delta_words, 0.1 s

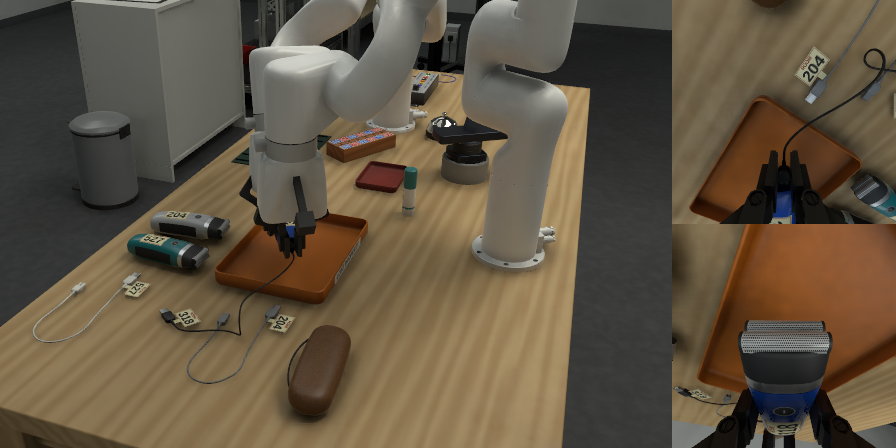R -77 554 1040, 8 94 -33, 97 0 25, 46. L -60 542 950, -1 100 3, -97 0 -26, 12. Camera 632, 1 47 88, 100 -2 0

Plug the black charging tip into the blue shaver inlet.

R up 1 tipaway 0 close 9 L left 3 down 1 away 5 close 12
